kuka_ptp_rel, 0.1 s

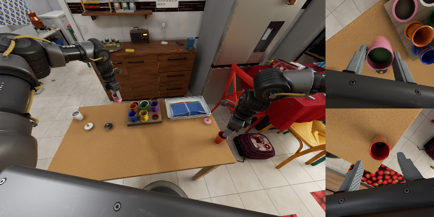R joints 110 38 -122 119 -66 4 -73, 457 -277 138, 0 0 -100, 87 -49 0, 66. L joints 104 37 -119 74 -73 17 97, 601 392 149, 0 -1 -100, -50 -87 1, 48. Torso joints 741. Base. Camera 127 12 634, 64 10 -76, 15 -99 0

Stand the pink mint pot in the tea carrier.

L: PTP_REL {A1 -0.60, A2 -2.57, A3 0.37, A4 -2.43, A5 -0.20, A6 0.66, A7 0.28}
L: GRIP(42.2)
